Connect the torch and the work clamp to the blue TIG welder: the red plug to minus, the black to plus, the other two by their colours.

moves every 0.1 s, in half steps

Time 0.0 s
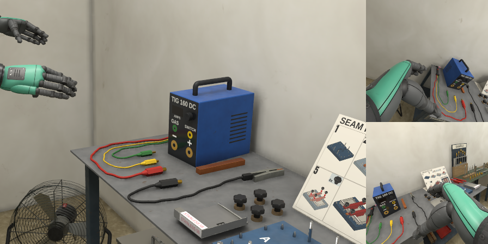C517 R421579568544559568590467470096t515488623i521606624m504606625r487607622l472604602e365641525 L369570712573549452444502417096t515512623i521394624m504394625r487393622l472396602e289609765

hold
B503500500
B511500500
B521500500
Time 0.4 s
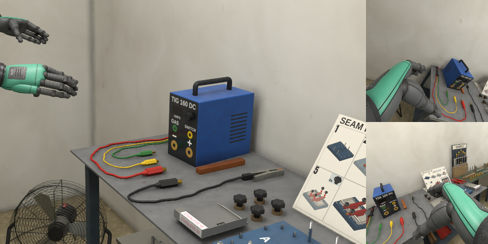C517 R422578568544559568590467470096t515488623i521606624m504606625r487607622l472604602e367641526 L370569713573549452444503417096t515512623i521394624m504394625r487393622l472396602e291609765

B526500500
B524500500
B516500499
hold
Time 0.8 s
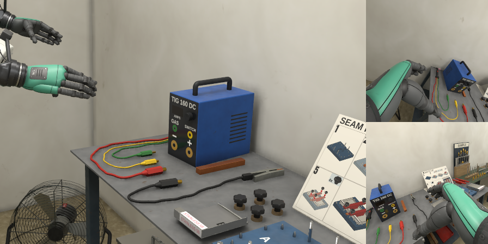C517 R433579573544559568590468470096t515488623i521606624m504606625r487607622l472604602e376641530 L381570717572550452444502417096t515512623i521394624m504394625r487393622l472396602e300609769

hold
hold
R500500500 L500500500
hold
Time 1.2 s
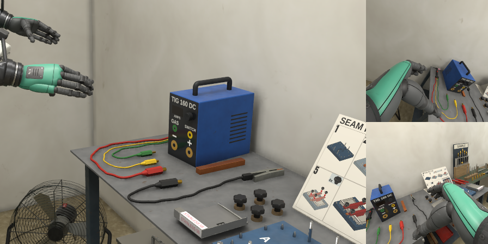C517 R432579572544559568590467470096t515488623i521606624m504606625r487607622l472604602e375641530 L380570716573549452444502417096t515512623i521394624m504394625r487393622l472396602e300609769

hold
hold
hold
hold
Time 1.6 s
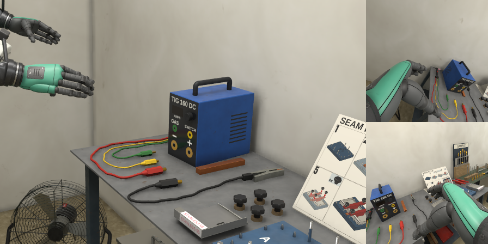C517 R432579572544559568590467470096t515488623i521606624m504606625r487607622l472604602e375641530 L380570717573549452444502417096t515512623i521394624m504394625r487393622l472396602e300609769

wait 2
Ri501500500r500495501
Rm501500500r500472499l501485506
Ri502500500m502500500r501440477l505454502
Rr502441452l507437478
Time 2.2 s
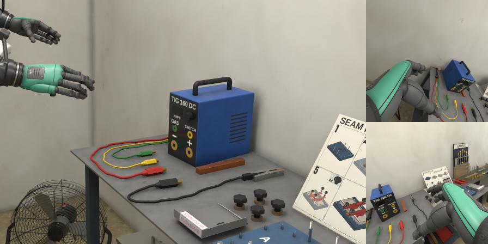C517 R432579572544559568590467470096t515488623i522605624m504606625r487589622l472596606e375641530 L380570717573549452444502417096t515512623i521394624m504394625r487393622l472396602e300609769

Rr505465447l506452454
Rr503491467l505480456
Rr500499491l501498477
Rr500500498l501500496
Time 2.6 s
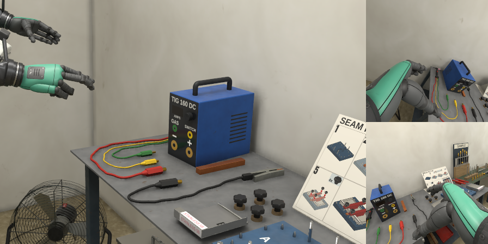C517 R432579572544559568590467470096t515488623i523606624m506606625r491540568l479538562e375641530 L380570717573549452444502417096t515512623i521394624m504394625r487393622l472396602e300609769

R507508505t500504501i501493501m500496500r499501498l500501498
R526532516502500498500t500510501i501487501m500490500
R546556528505498497500t500511501i500486501m500488500
R557570535507498495500t500512500i500488500m500488500r500500499
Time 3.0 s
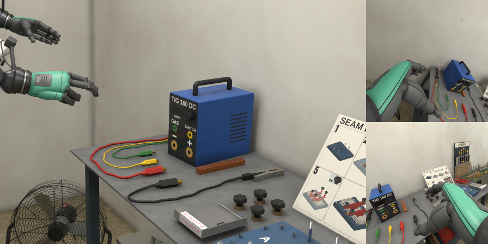C517 R437585576544557569589467470084t515496624i524593626m506598625r490540567l479539560e374647531 L380570717573549452444502417096t515512623i521394624m504394625r487393622l472396602e300609769

R558574542509500495500t500512500i500489500m500488500
R558576545509504497500t500513500i500489500m500488500
R555574549508506499500t500512500i500496500m501488500
R552574553508508501500t500505500i500495500m501495500
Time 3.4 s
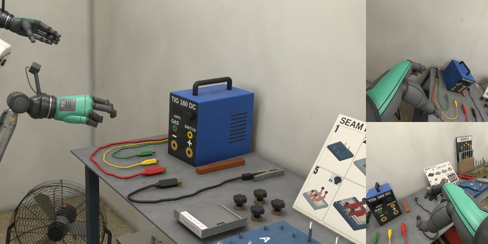C517 R448599584546553571588467467059t515509624i524582626m506585625r490540566l479539560e369658536 L380570717573550452444502417096t515512623i521394624m504394625r487393622l472396602e300609769

R550572556507510505500t500503500m500496500
R545572562509514507500t500502500
R542570565509518509500t501519497i499491499m499490498r500500498l500500498
R537568571508522511500t500502500i500499500m500499500r501500500l501500500e520474489
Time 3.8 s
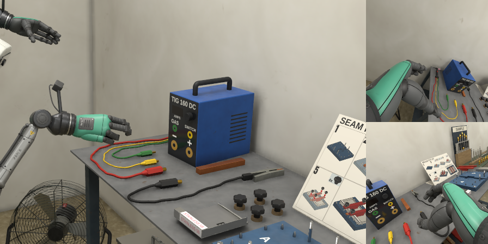C517 R460616598550550570586474456045t515517624i524577625m506578625r490540566l479539559e368660536 L380570716573550452444502417096t515512623i521394624m504394625r487393622l472396602e300609769

R535562574508524513500i500501500r500500501
R529556575510526516500r500500501l500500501
R521548570508526515500i500502500
R512534552506522513500t500498500e563396488
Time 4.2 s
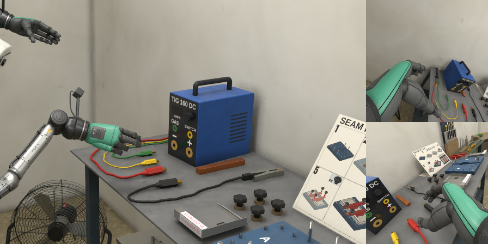C517 R467629614557552564579486440047t515516624i524578625m506578625r490540566l479539560e380647534 L380570717573550452444502417096t515512623i521394624m504394625r487393622l472396602e300609769

R507524535504518511500e551418498
R506522525504516511500
R506522529504516511500
R505524545504518513500
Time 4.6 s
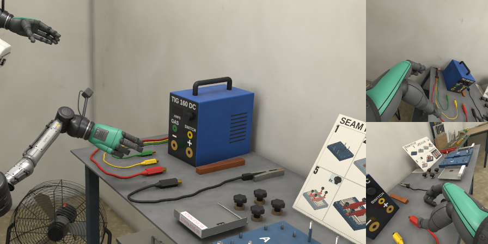C517 R468634621561554558571494430048t515515624i524578625m506578625r490540566l478539560e390640537 L380570716573549452444502417096t515512623i521394624m504394625r487393622l472396602e300609769

R505526559504522515500
R501522557504522515500
R499516542502518512500
R499510522503510507500
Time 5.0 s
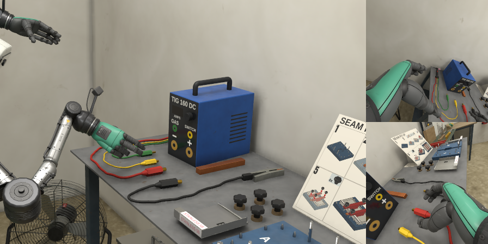C517 R469638631563559550560503420048t515515624i524578625m506578625r490540566l478539560e403652557 L380570717573550452444502417096t515512623i521394624m504394625r487393622l472396602e300609769

hold
R500500500500500500500
hold
R502500500t500502500i500499500m500498500
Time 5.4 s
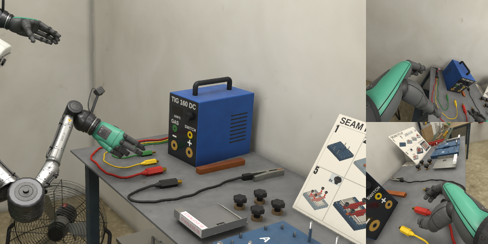C517 R469639632564560549559504419048t515515624i524578625m506578625r490540566l478539560e404653559 L380570716573549452444502417096t515512623i521394624m504394625r487393622l472396602e300609769

R510510500491502507500t500506500i500497500m500497500r500500499l500500499
R522522501481506515500t500501500i500499500m500499500r499500500l501500500
R528530504477508519500r499500500
R530532505475508518500t500498500r500500501e528488539
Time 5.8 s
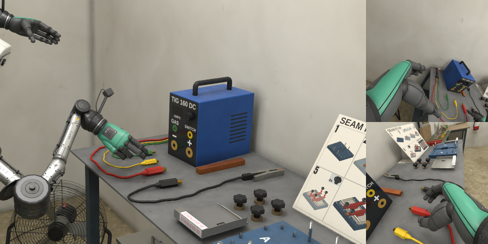C517 R473644632559570540556500417044t515518624i524576625m506577625r490540566l479539560e407652564 L380570717573549452444502417096t515512623i521394624m504394625r487393622l472396602e300609769

R530532505475508518500e526486539
R532532505475508518500
R529538507481506515500
R527548510489504508500
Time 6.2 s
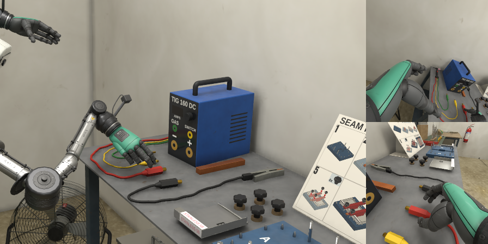C517 R479652633551583524552492415045t515517624i524577625m506577625r490540567l479539560e412650572 L380570717573549452444502417096t515512623i521394624m504394625r487393622l472396602e300609769

R519548509495502503500
R509540506
R504522501500500500500
R500506500
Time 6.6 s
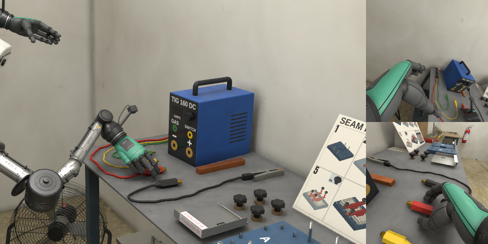C517 R482660634550584521551491414045t516517624i524577625m506577625r490540567l479539560e411653574 L380570717573549452444502417096t515512623i521394624m504394625r487393622l472396602e300609769

R500504500
Rt498500500
Rt498502500i500498500m500498500
Rt499507500i500492500m500492500
Rt499512500i500488500m500488500
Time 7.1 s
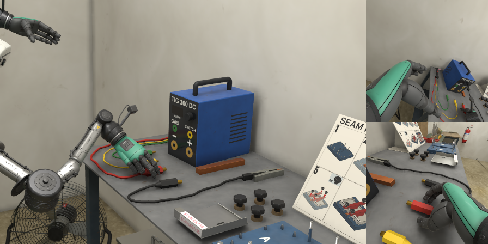C517 R482660634550584521551492414041t516518624i524574625m506575625r490540567l479539560e411653574 L380570717573549452444502417096t515512623i521394624m504394625r487393622l472396602e300609769

Ri500488500m500488500
Rt499510500i500488500m500487500
Rt499501500i500494500m500494500
Rt500497500i500500499
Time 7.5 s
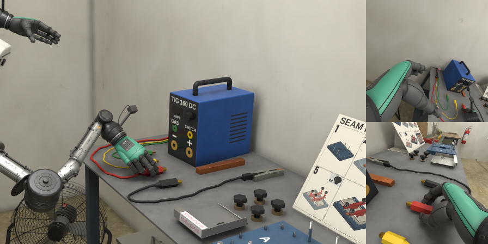C517 R482659634550584521551491414022t515527625i524563626m507565626r490540567l479539560e411653574 L380570716573549452444502417096t515512623i521394624m504394625r487393622l472396602e300609769

Rt501509498i499495498m499496498r500500499l500500499
Rt502519494i498492497m499492496r500500497l500500497
Rt502525491i498488496m499489495
Rt502523492i498488496r500500497
